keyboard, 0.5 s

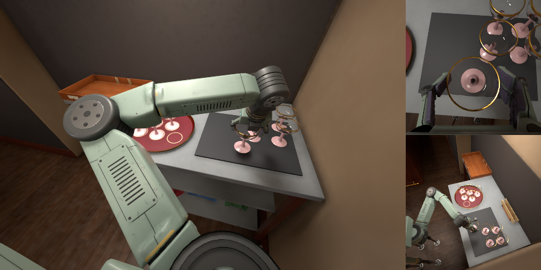R 166 370 418, 8 89 45, 98 0 -17, 90. Camera 508, 0 69 72, 100 0 0

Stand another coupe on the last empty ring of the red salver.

> a106 r18 w31 q17 x4
